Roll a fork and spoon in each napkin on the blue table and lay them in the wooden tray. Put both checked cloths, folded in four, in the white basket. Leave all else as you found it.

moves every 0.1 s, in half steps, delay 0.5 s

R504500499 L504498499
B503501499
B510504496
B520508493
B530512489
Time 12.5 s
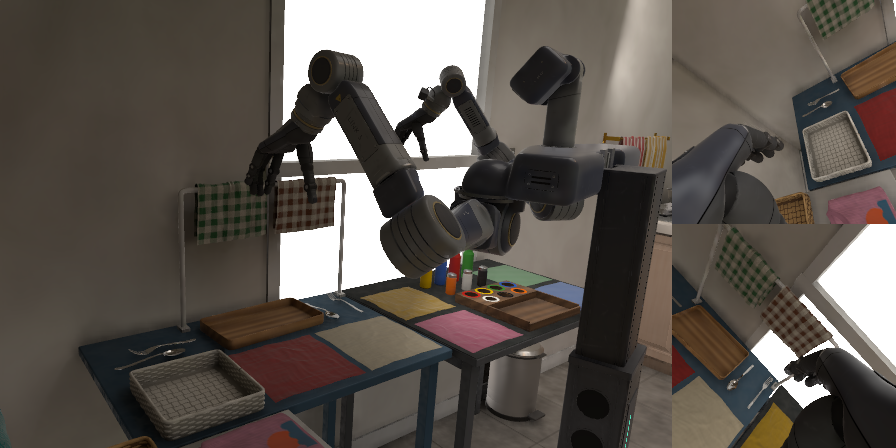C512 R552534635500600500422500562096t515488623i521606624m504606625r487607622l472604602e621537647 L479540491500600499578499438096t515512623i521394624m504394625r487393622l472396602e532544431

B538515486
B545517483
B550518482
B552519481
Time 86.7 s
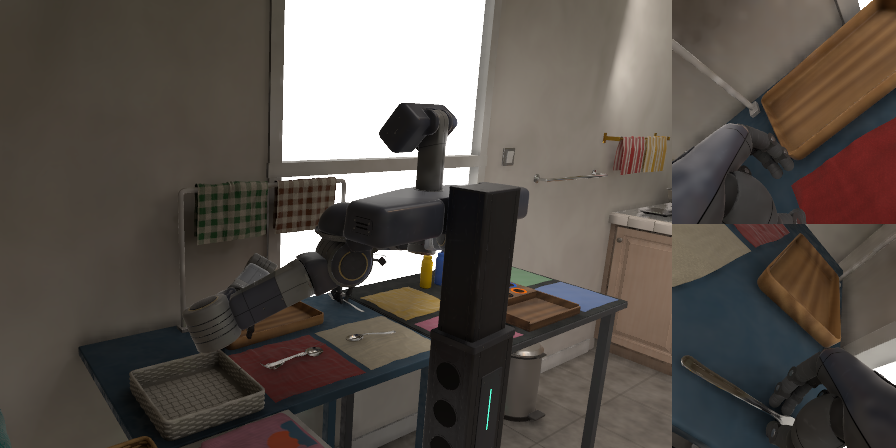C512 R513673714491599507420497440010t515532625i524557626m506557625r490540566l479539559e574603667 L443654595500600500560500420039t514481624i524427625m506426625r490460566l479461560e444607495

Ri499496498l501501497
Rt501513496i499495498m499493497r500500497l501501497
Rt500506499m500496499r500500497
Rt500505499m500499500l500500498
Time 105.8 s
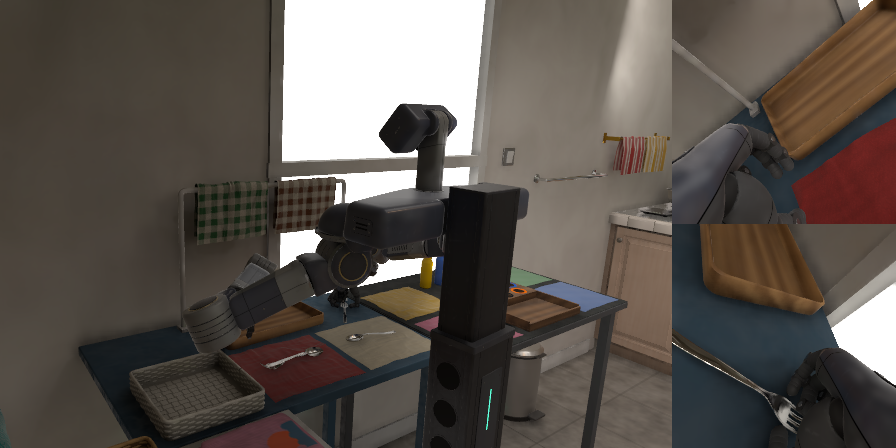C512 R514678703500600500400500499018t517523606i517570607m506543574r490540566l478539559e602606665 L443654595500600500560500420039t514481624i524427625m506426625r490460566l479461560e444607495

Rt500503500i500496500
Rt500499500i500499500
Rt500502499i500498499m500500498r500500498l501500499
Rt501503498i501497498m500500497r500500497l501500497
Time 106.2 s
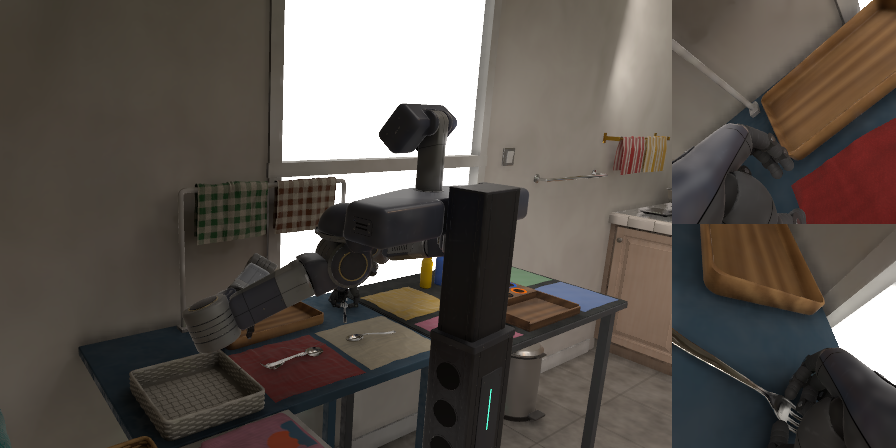C512 R514678703500600500400500499011t517528606i518564607m506543574r490540566l478539559e602606665 L443654595500600500560500420039t514481624i524427625m506426625r490460566l479461560e444607495

Rm500500497
Rt501504499i501495499m500500497r500500497
Rt500503499i500496499m500500497r500500497l501500498
R501500499m500500497l500500498
Rm500500497r500500497l500500498
hold
R501500499t500502499m500500497r500501498l500501499
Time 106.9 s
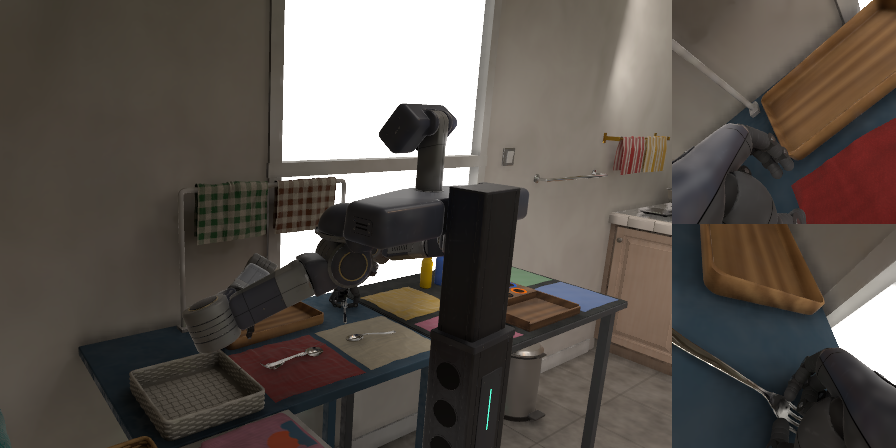C512 R514678703500600500400500499009t518529606i518563607m506544572r490540564l479539557e602606665 L443654595500600500560500420039t514481624i524427625m506426625r490460566l479461560e444607495

R501494499
R501488499
R500484500m500501500r499501499l500501499
R501480499
R501478499
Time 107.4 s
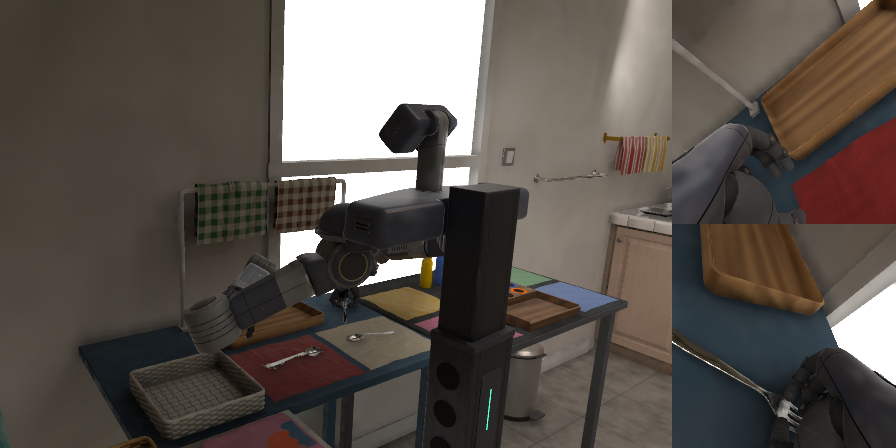C512 R514678703500600500400500499009t518530606i518564608m506544567r490540560l479539554e602606665 L443654595500600500560500420039t514481624i524427625m506426625r490460566l479461560e444607495

R501478499
R500480497
R499482499e498486504
R500488500t500503499i501495498r500501500e500486503
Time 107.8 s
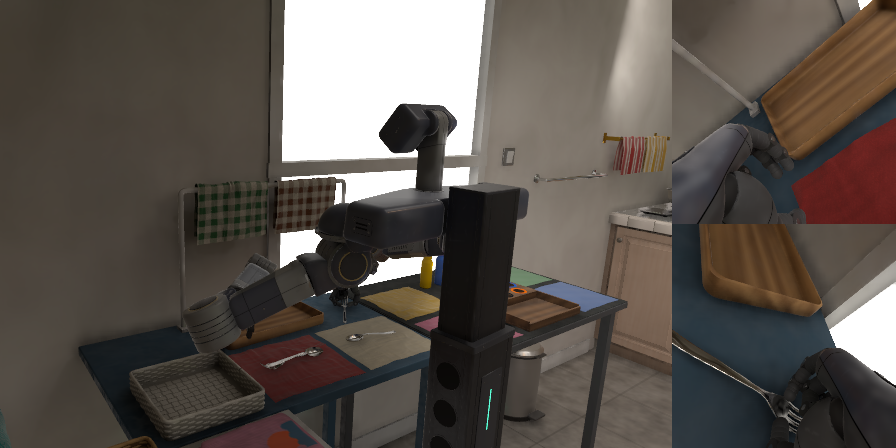C512 R514676703500600500400500499009t518530606i518563608m506544565r490541559l478540553e603605665 L443654595500600500560500420039t514481624i524427625m506426625r490460566l479461560e444607495

hold
hold
hold
R502492496
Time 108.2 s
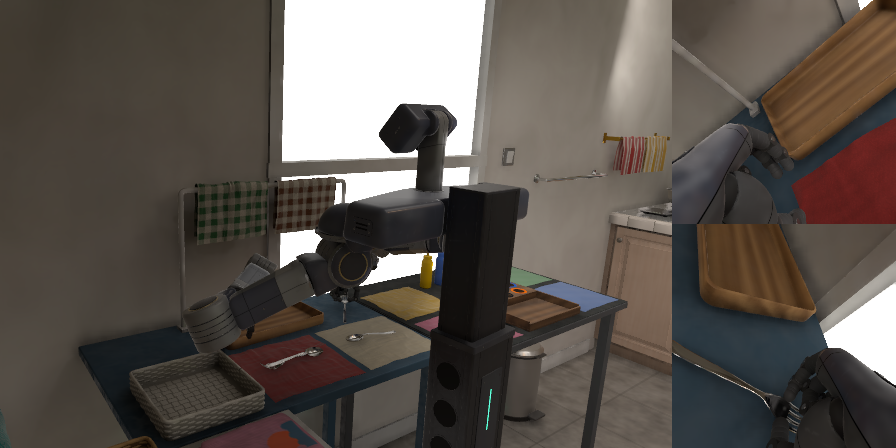C512 R514672703500600500400500499009t518530606i518563608m506545566r490541558l478541553e604603666 L443654595500600500560500420039t514481624i524427625m506426625r490460566l479461560e444607495

R500484494
R502480493
R502478493
R502476493
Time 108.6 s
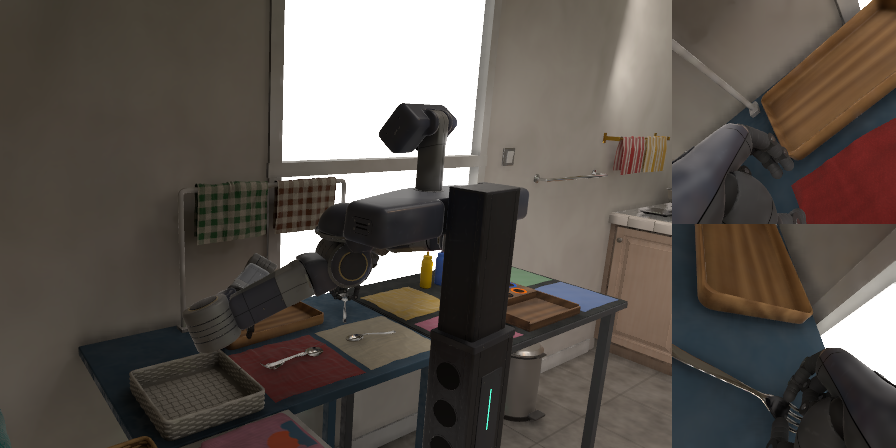C512 R514671703500600500400500499009t518530607i518563608m506545566r490542558l478541553e604601666 L443654595500600500560500420039t514481624i524427625m506426625r490460566l479461560e444607495

R502476493
R502476493
R500476494
R500476494
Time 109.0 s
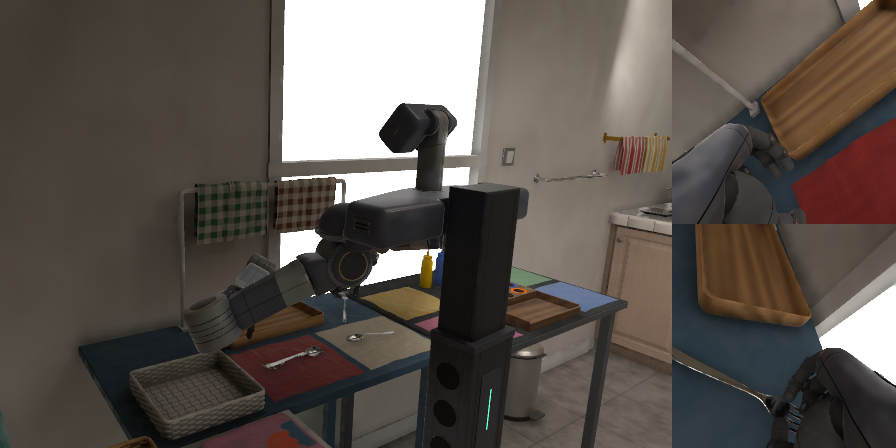C512 R514668702500600500400500499009t518530607i518562607m506545566r490542558l478541553e605600666 L443654595500600500560500420039t514481624i524427625m506426625r490460566l479461560e444607495

R502476493
R502476493e504484502
R502476493e504482502
R500478492e500486503
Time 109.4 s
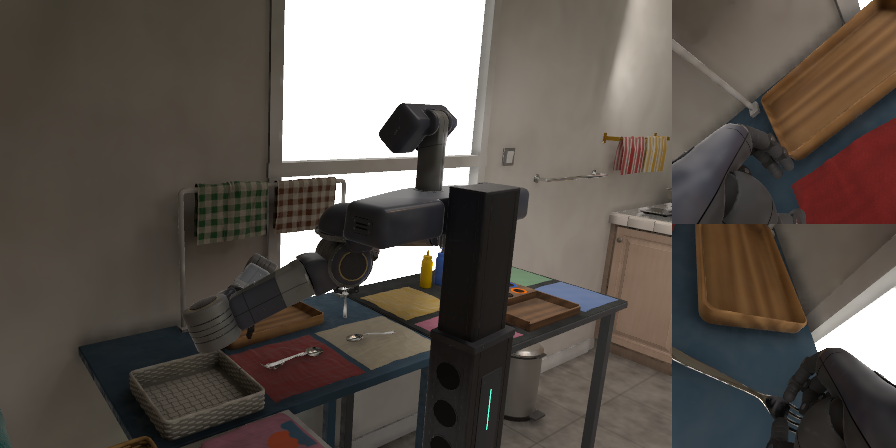C512 R514663701500600500400500499009t518530607i518562607m506545566r490542558l478541553e606597667 L443654595500600500560500420039t514481624i524427625m506426625r490460566l479461560e444607495

R500480494e501488501
hold
R500496497
R500498497
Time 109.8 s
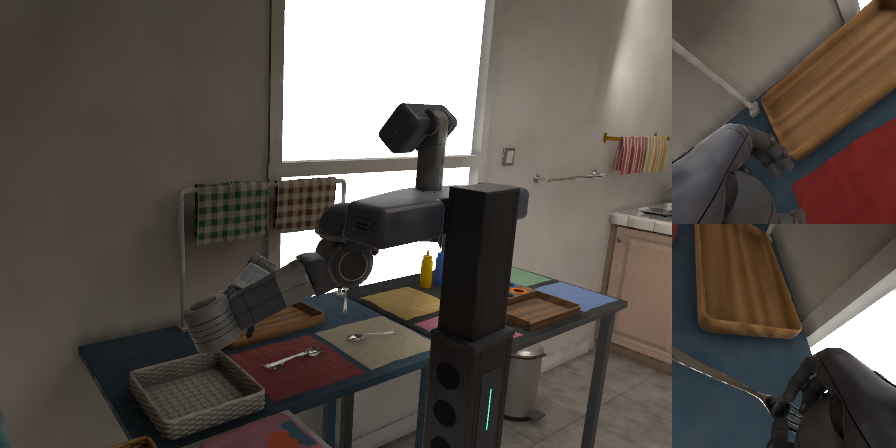C512 R514658700500600500400500499009t518530607i518562607m506545566r490542558l478541553e607594667 L443654595500600500560500420039t514481624i524427625m506426625r490460566l479461560e444607495

hold
hold
R505498493499502501500
R508498488499506501500
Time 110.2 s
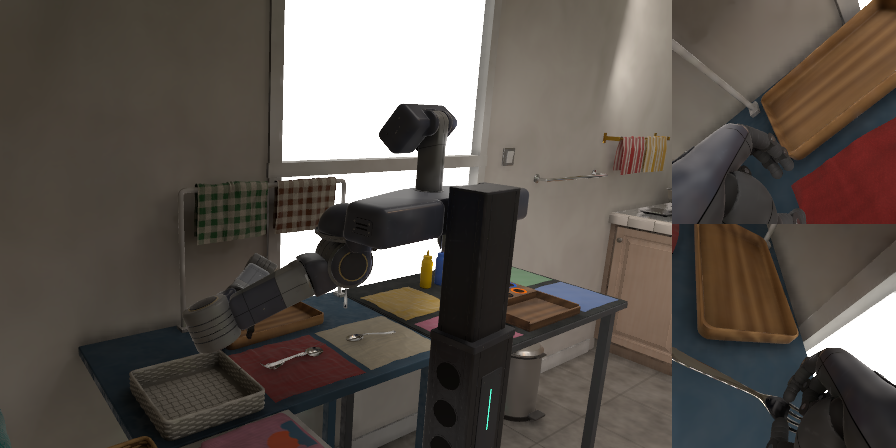C512 R514655699500600500400500499009t518530607i518562607m506545566r490542558l478541553e608592667 L443654595500600500560500420039t514481624i524427625m506426625r490460566l479461560e444607495

R512500481499512501500
R517500474499516501500
R521500467499520501500
R523498460499524501500
R528500453496528501500e536466486
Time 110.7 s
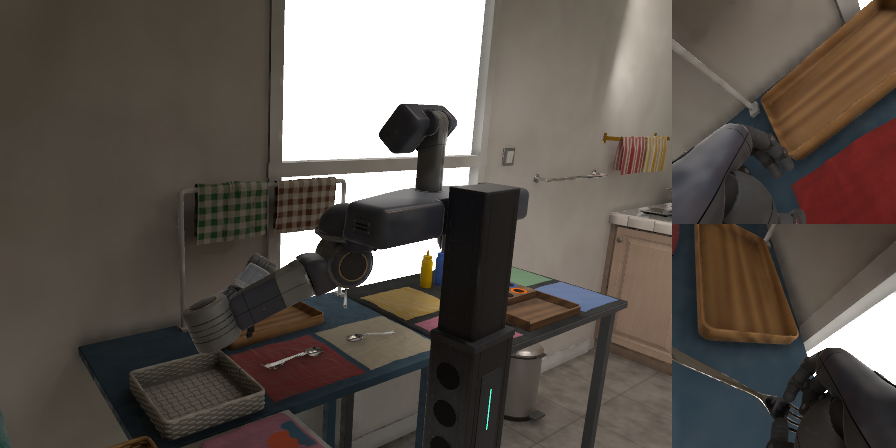C512 R514655699500600500400500499009t518530607i518562607m506545566r490542558l478541553e609592667 L443654595500600500560500420039t514481624i524427625m506426625r490460566l479461560e444607495

R532502449496530501500e533454486
R534502445496532501500
R534502442494534503500
R534502439494536503500
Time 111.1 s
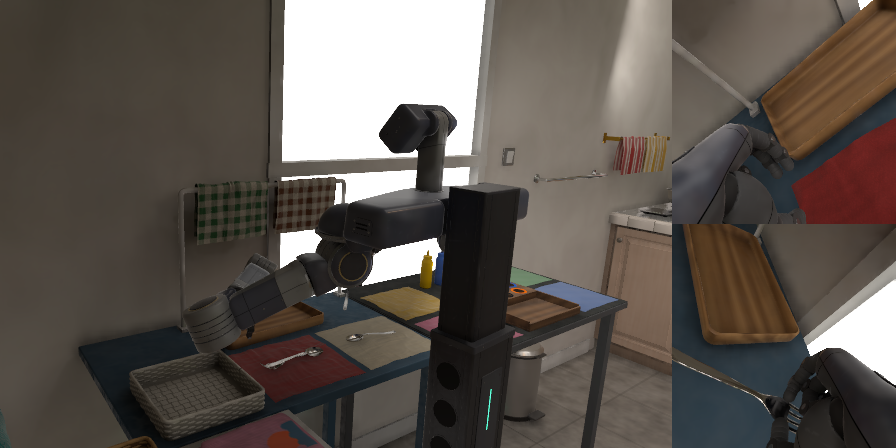C512 R518655692499600499401499513009t518530607i518562607m506545566r490542558l478541553e617588664 L443654595500600500560500420039t514481624i524427625m506426625r490460566l479461560e444607495

R535504438494536503500
R537504439494536503500
R535504441494536503500
R534502445496534501500
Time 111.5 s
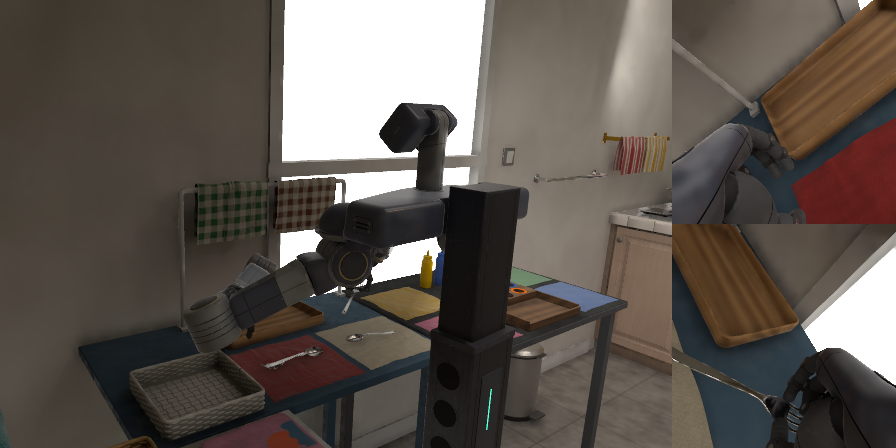C512 R524655683498600497405499533009t518530607i518562607m506545566r490542558l478541553e623581661 L443654595500600500560500420039t514481624i524427625m506426625r490460566l479461560e444607495

R531504448496532501500
R529504452496528501500
R526504454499526501500
R523506460499522501500t499504497i500496499
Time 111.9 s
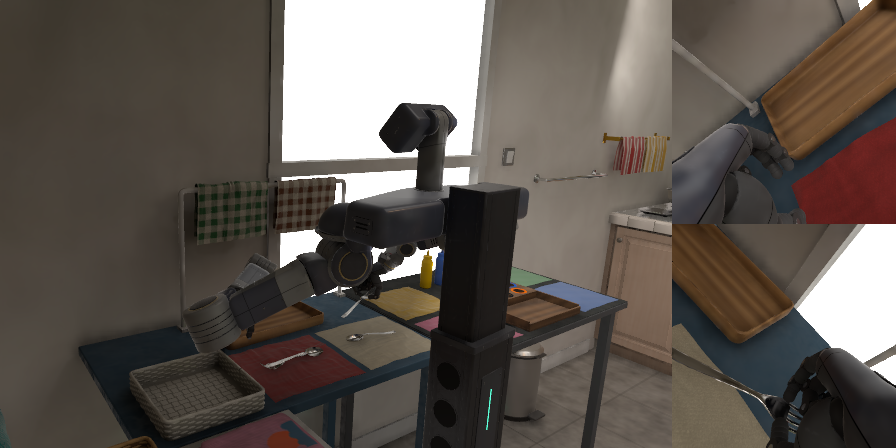C512 R531656669494600494417499556009t518530607i518562607m506545566r490542558l478541553e632583655 L443654595500600500560500420039t514481624i524427625m506426625r490460566l479461560e444607495

R519506467497518500500e509528481
R515506475497512500500e505516487
R511506482500506500500e503512489
R506510489
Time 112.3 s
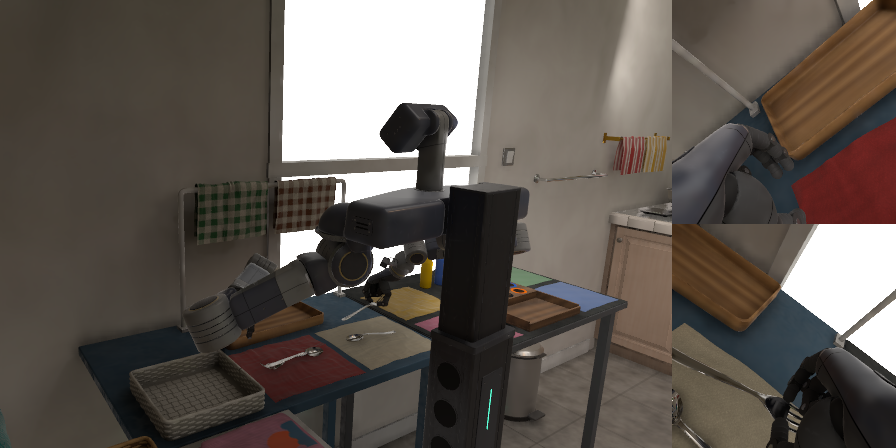C512 R538657658490599492433499575009t518530607i518562607m506545566r490542558l478541553e639596646 L443654595500600500560500420039t514481624i524427625m506426625r490460566l479461560e444607495

R505514493
R503520494500500497500
R503524494
R502528496502500496500
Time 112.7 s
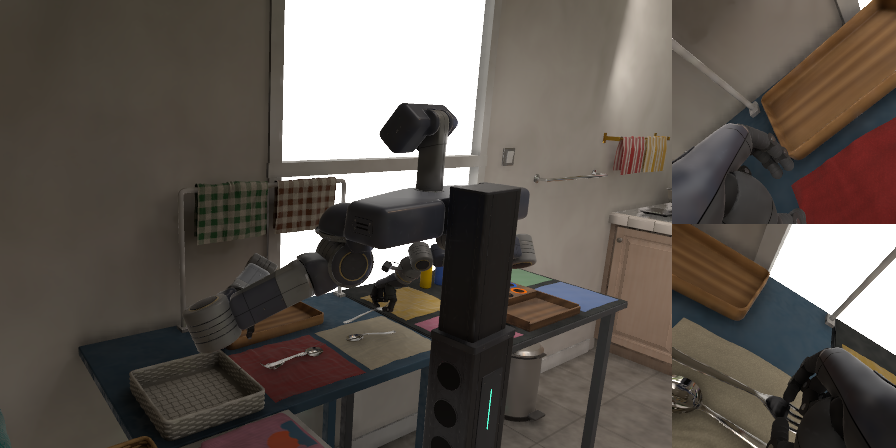C512 R542659650488599492445500584009t518530607i518563608m506545566r490542558l478541553e642604639 L443654595500600500560500420039t514481624i524427625m506426625r490460566l479461560e444607495

R502530496
R502530496503500497500
R502530496504500496500
R502526496
